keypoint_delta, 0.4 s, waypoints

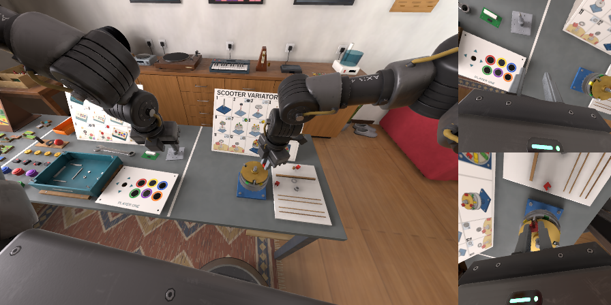R 137 454 347, -4 99 10, 36 11 -93, 15. L -194 359 342, -1 94 34, 100 0 1, 36. Base. Camera 592, 0 75 67, 100 0 0

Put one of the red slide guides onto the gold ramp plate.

R504509496502499494490497522 L501499501500501500500501499 B501500500
